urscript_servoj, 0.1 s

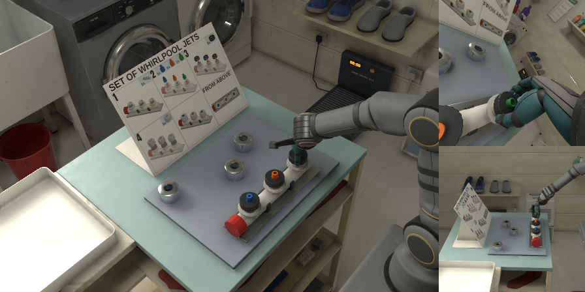R joints 15 10 11 122 -55 37 93, 461 -103 944, 0 1 -100, 57 -82 -1, 44, tips 14 11 104, 18 68 105, 3 67 105. Torso joints 540. Base. Camera -15 642 1849, 51 -49 -70, -73 -68 -6
servoj([0.2580, 0.1723, 0.1891, 2.1250, -0.9516, 0.6386, 1.6148])
rq_move(115)
set_thumb([0.014, 0.011, 0.104])
set_index([0.018, 0.068, 0.105])
set_middle([0.003, 0.067, 0.105])
set_torso([0.540])
set_base([0.000, 0.000, 0.0000])

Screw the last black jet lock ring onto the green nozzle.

servoj([0.1433, 0.3644, 0.1682, 1.8646, -0.8065, 1.1068, 2.0609])
rq_move(162)
set_thumb([0.015, 0.024, 0.103])
set_index([0.018, 0.058, 0.104])
set_middle([0.004, 0.061, 0.104])
set_base([0.000, 0.000, -0.0001])
